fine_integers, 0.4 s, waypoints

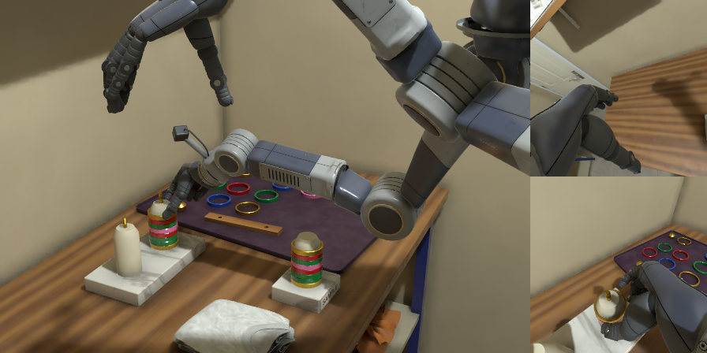R 605 -557 124, 62 5 -79, 9 -100 1, 44, tips 15 6 124, 15 87 125, 6 43 74, -10 40 65, -22 40 58. L 514 -39 507, 0 0 -100, -100 0 0, 96, tips 15 12 123, 21 -106 124, 4 -106 125, -13 -107 122, -28 -104 102. Base. Camera 418 681 721, -1 -92 -40, -100 1 -1
60477,-55678,12401,-29455,-1293,-10192,4437,1529,571,12405,1454,8672,12529,610,4344,7394,-958,4007,6509,-2188,3987,5811,51358,-3872,50727,22208,-22219,-58,9600,1508,1202,12308,2108,-10567,12423,400,-10621,12530,-1251,-10689,12155,-2812,-10439,10221,0,0,0

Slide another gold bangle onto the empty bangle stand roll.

55123,-58770,16285,-29582,-595,-10257,4394,1528,667,12408,1453,8656,12527,612,4347,7366,-957,4002,6568,-2090,3893,5936,51261,-3836,50769,22213,-22223,-51,9600,1509,1202,12308,2107,-10567,12423,400,-10621,12530,-1251,-10689,12155,-2812,-10439,10221,-2,1,0
